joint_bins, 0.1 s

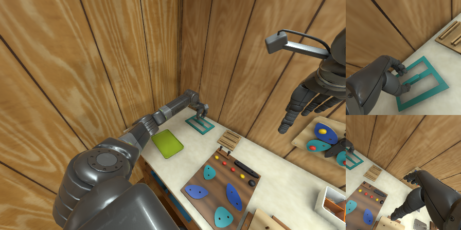R joints 119 13 -81 95 -98 97 -99, 435 32 391, 0 0 -100, 100 0 0, 96, tips 15 -12 123, 21 106 124, 4 106 125, -13 107 122, -28 104 102. L joints 53 41 -34 65 52 -64 -1, 627 396 70, 0 0 -100, -99 11 0, 29, tips 15 -25 124, 23 -68 126, 6 -68 125, -10 -40 66, -21 -39 59. Torso joints 341. Base. Head 47 38. Camera 58 66 586, 53 58 -62, 73 -68 -1

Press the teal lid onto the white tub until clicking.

128 128 128 128 128 128 128 255 128 128 128 128 128 128 128 128 128 128 128 128 128 128 128 128 128 128 128 128 128 128 73 128 129 128 128 128 128 128 128 128 128 128 128 128 128 128 128 128 128 128 128 128
